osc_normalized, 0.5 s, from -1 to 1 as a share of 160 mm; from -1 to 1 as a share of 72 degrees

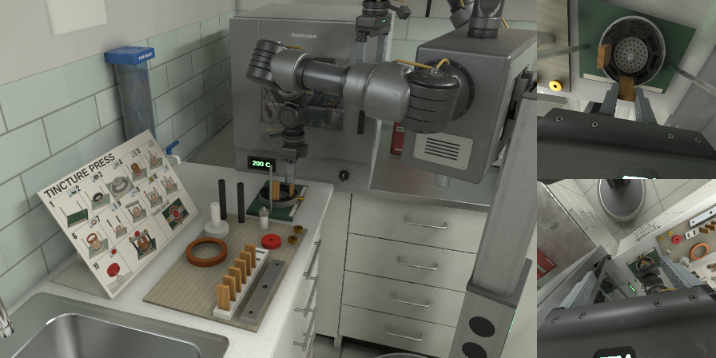R 316 -22 1386, 0 0 -100, 0 100 0, 110. L 511 45 1012, 1 -1 -100, 32 -95 1, 27. Base. Camera -175 1093 1650, 53 -71 -46, -80 -60 0

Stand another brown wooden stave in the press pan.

[0.000, 0.000, 0.000, 0.000, 0.000, 0.000, -1.00, -0.004, -0.020, -0.001, 0.000, 0.000, 0.000, 1.00, 0.000, 0.000, 0.000]
